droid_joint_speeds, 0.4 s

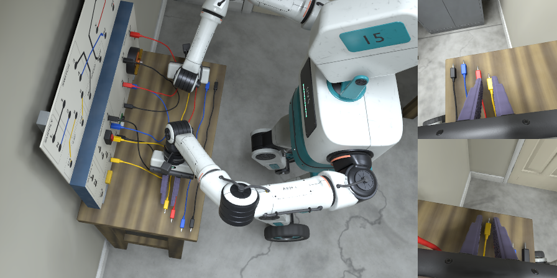R joints 101 19 -125 91 -89 98 -14, 446 -265 46, -10 -64 -76, -99 14 1, 22. L joints 101 14 -123 84 -94 90 -33, 519 211 48, 11 54 -83, 98 -19 0, 20. Torso joints 326. Camera 503 537 1464, -7 -35 -93, -100 1 7

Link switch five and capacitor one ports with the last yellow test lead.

[-0.04, -0.04, 0.00, -0.13, 0.01, 0.00, -0.04, 0.83, -0.07, -0.07, -0.01, -0.18, 0.02, 0.02, -0.04, 0.85, 0.000]
